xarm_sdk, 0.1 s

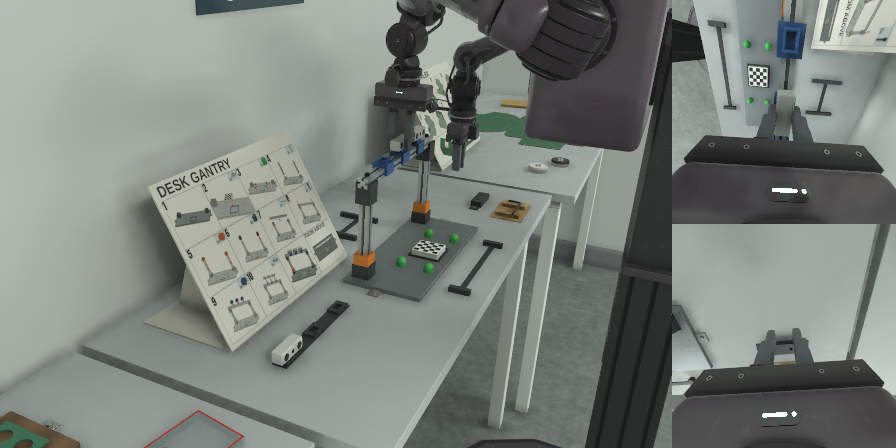R 399 -474 872, 0 0 -100, 0 -100 0, 24. L 412 -74 1030, 0 1 -100, 100 0 0, 21. Base. Camera -75 1174 1399, 42 -82 -39, -89 -46 2
right.set_servo_cartesian([399.3, -473.8, 872.0, -180.0, 0.0, 0.2])
right.set_gripper_position(184)
left.set_servo_cartesian([411.8, -73.7, 1030.2, 179.8, -0.3, 90.2])
left.set_gripper_position(162)
base.move(0.0, 0.0, 0.0)

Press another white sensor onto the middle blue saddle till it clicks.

right.set_servo_cartesian([399.3, -473.9, 871.7, -180.0, 0.1, 0.2])
left.set_servo_cartesian([411.8, -73.6, 1029.5, 179.9, -0.4, 90.2])
left.set_gripper_position(355)
base.move(0.0, -0.1, 0.0)
